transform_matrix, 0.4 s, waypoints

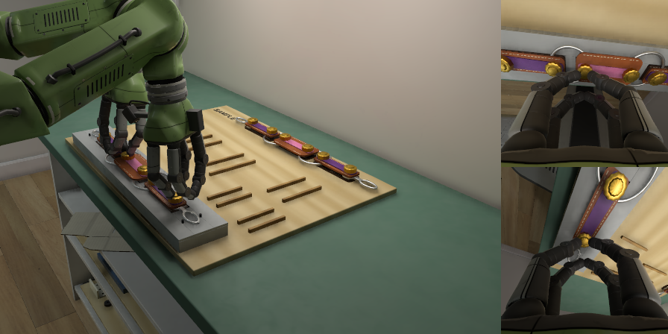R 315 -177 72, 6 -11 -99, 88 47 0, 9, tips 18 -11 146, 18 14 146, -18 5 146, -18 -6 145. L 295 36 73, -20 -1 -98, 7 -100 0, 8, tips 18 11 147, 18 -13 147, -18 -5 145, -18 6 145. Base. Camera -7 -791 442, 54 72 -43, 81 -59 2
right matrix: -0.468 0.882 0.061 0.315 0.875 0.472 -0.110 -0.177 -0.125 0.002 -0.992 0.072; gripper: 0.009; thumb: 0.018 -0.011 0.146; index: 0.018 0.014 0.146; middle: -0.018 0.005 0.146; ring: -0.018 -0.006 0.145
left matrix: 0.977 0.069 -0.201 0.295 0.068 -0.998 -0.015 0.036 -0.201 0.001 -0.979 0.073; gripper: 0.008; thumb: 0.018 0.011 0.147; index: 0.018 -0.013 0.147; middle: -0.018 -0.005 0.145; ring: -0.018 0.006 0.145
base: 0.000 0.000 0.000

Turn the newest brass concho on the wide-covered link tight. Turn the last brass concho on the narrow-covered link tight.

right matrix: 0.354 0.934 -0.042 0.301 0.927 -0.357 -0.114 -0.178 -0.122 0.001 -0.993 0.071; gripper: 0.000; thumb: 0.019 0.000 0.141; index: 0.018 -0.003 0.139; middle: -0.018 -0.009 0.139; ring: -0.018 0.007 0.139
left matrix: 0.709 -0.690 -0.148 0.298 -0.675 -0.724 0.144 0.047 -0.207 -0.002 -0.978 0.072; gripper: 0.000; thumb: 0.018 0.000 0.142; index: 0.018 0.005 0.139; middle: -0.018 0.007 0.139; ring: -0.018 -0.007 0.139
